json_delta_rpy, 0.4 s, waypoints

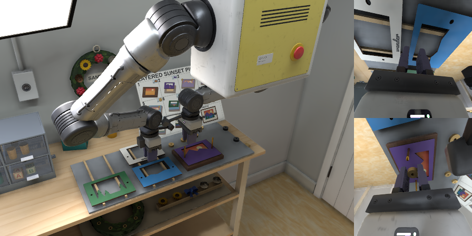R 253 33 112, 0 0 -100, 100 -2 0, 22. L 288 190 65, 0 0 -100, -100 2 0, 21. Base. Camera -609 592 814, 74 -43 -51, -50 -87 1

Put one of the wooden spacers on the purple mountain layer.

{"right": {"position": {"x": -7.7, "y": 22.8, "z": 0.0}, "rotation": {"roll": -0.1, "pitch": -0.4, "yaw": 0.0}, "grip": 0.00}, "left": {"position": {"x": 0.3, "y": -1.2, "z": 0.4}, "rotation": {"roll": 0.3, "pitch": 0.0, "yaw": 0.2}}, "base": {"forward": -0.1, "left": -0.2, "turn_left": 0.1}}
